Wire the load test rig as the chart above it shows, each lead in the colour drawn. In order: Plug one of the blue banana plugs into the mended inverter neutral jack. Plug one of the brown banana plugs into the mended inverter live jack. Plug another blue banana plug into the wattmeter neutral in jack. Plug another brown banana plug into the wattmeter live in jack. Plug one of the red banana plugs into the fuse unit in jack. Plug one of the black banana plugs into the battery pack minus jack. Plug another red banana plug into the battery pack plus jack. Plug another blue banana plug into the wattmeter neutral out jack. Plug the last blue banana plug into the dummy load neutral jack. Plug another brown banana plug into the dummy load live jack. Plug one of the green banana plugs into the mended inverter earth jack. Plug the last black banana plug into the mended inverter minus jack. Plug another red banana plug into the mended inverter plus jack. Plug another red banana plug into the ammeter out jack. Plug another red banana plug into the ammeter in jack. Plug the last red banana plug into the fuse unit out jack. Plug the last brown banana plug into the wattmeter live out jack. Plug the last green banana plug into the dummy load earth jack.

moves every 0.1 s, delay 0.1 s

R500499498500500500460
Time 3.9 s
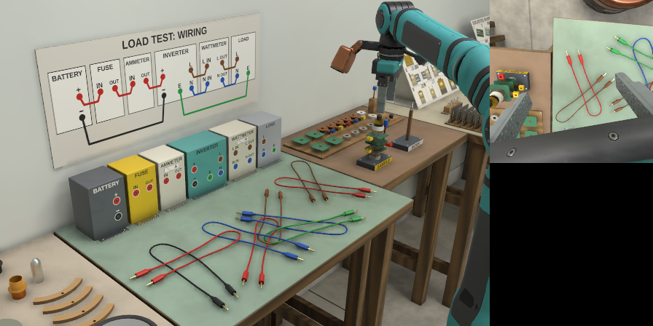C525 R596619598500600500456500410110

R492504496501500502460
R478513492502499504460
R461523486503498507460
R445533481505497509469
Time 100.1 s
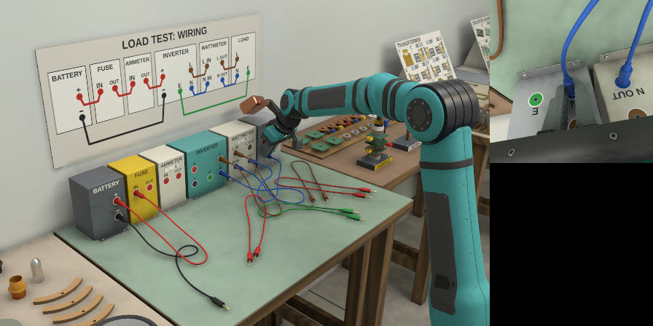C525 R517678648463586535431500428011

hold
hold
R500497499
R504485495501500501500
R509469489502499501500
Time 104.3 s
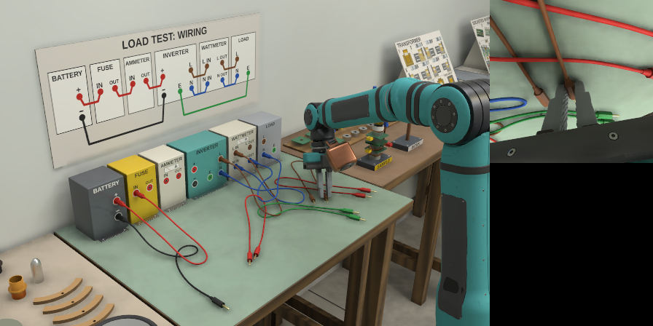C525 R559688593505592461599500514011

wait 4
R500498498
hold
hold
R499480500500501500500
R498463502500504500500
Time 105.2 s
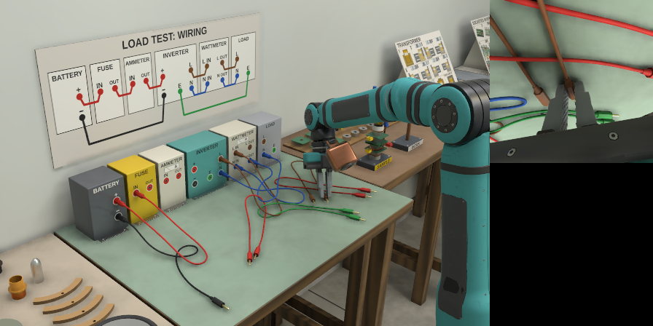C525 R559688593505592461599501514011

R492452508501516500500
R486452515501530500500
R481464522502541500500
R478475527502547500500
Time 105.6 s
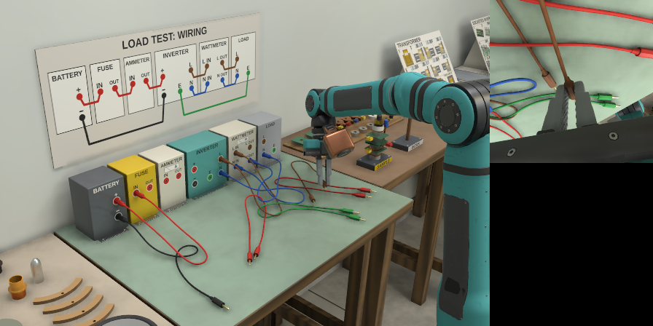C525 R557676595501592461600500502011

R477483529503550499500
R477487530503551499500
R476488530503552499500
R477489531503552499500
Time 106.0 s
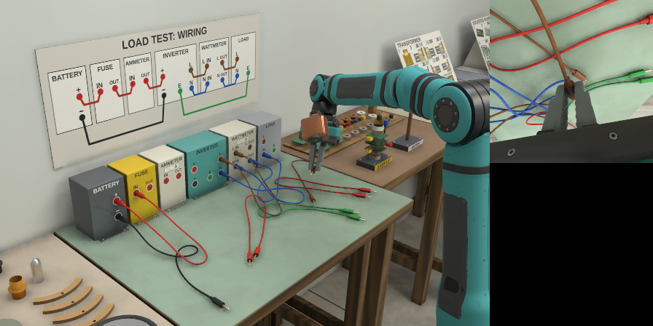C525 R550670604484593467588499453011

R477489531502552500500
R477489532502552500500
R478490532501552502500
R478490532501552503500
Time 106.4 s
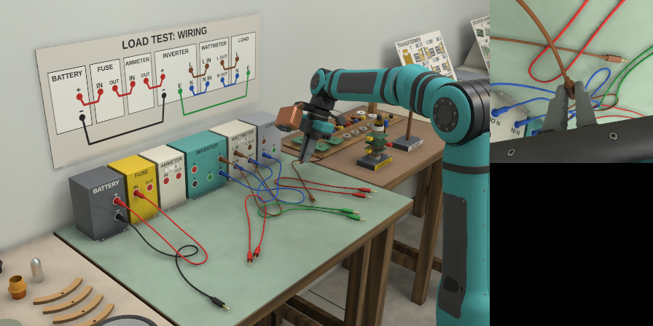C525 R543667614471594482551499414011

R479491532501551504500
R480491532501551505500
R481491532502551505500
R481491532502551505500
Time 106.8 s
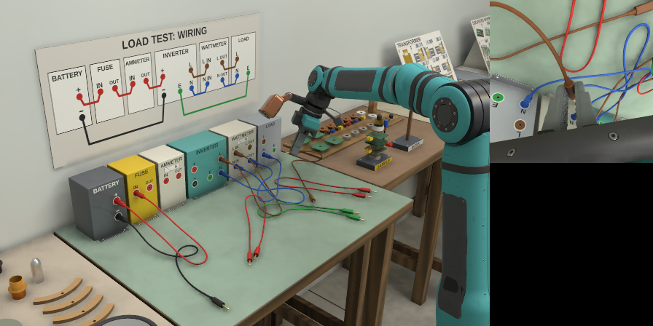C525 R536665624464593500499499400011

R478494535503551505500
R475498537503549504500
R471507537503538503500
R471514534502525501500
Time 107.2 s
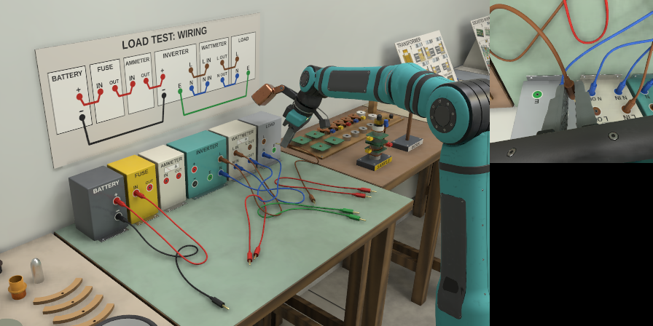C525 R530663634465591520449499414011

R478514524
hold
hold
R499498500
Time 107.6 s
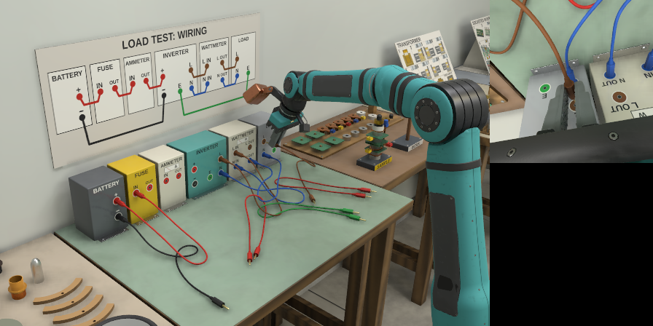C525 R522667643470591528431500427011

R500498499501500500500
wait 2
R500498499
R499499501
R498499503
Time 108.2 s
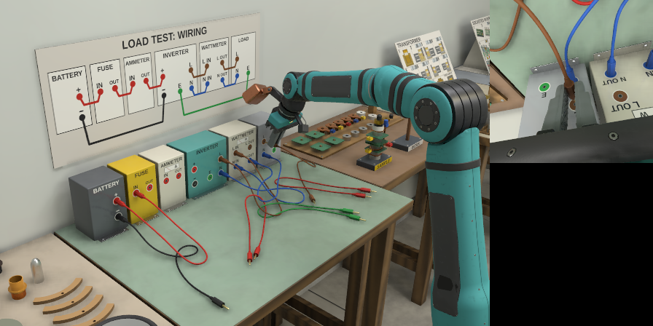C525 R522667643470591529431500428011

R497499504
R496498504
R495498504
R494499504
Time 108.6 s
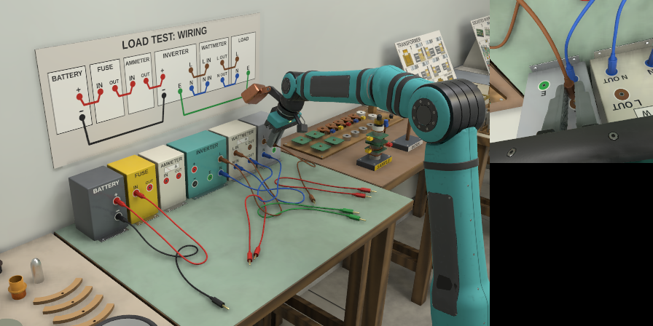C525 R521667645470591529431500428011

R494499505
R494499505
R494499505
R493499506
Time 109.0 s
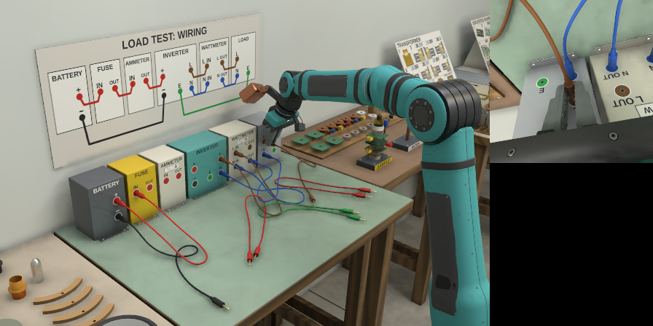C525 R520667646470591529431500428011

R494499505
R493499506
R492499507
R491499508
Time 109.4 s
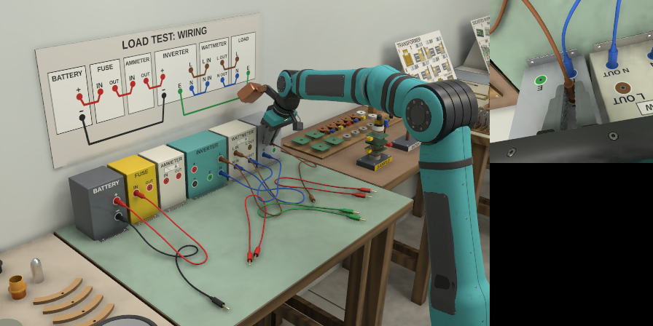C525 R518667647470591528431500427011

R490499509
R500499499501500500500
R500499499501500501500
hold
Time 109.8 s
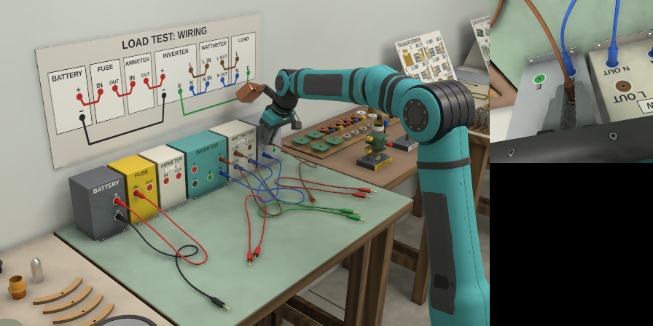C525 R518667648471592528431500427011

hold
hold
hold
R501498498500500500500
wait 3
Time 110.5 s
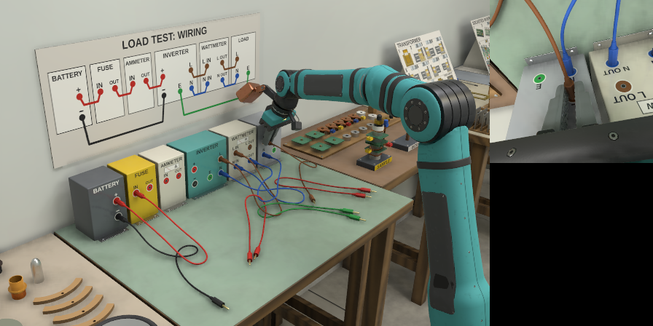C525 R518667648471591529431501428011

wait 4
R501498498
R501498498500500500513
hold
hold
hold
